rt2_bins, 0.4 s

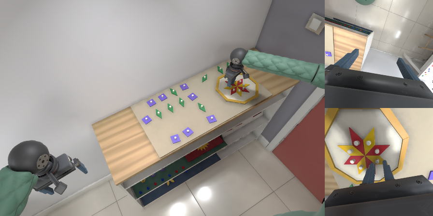R 752 -551 62, 0 0 -100, -15 99 0, 23. L 626 395 324, 0 0 -100, 0 100 0, 110. Base. Camera 264 186 990, 51 -26 -82, -55 -83 -8

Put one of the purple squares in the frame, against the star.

0 153 189 135 127 128 100 202 128 128 128 128 128 128 0 128 128 128
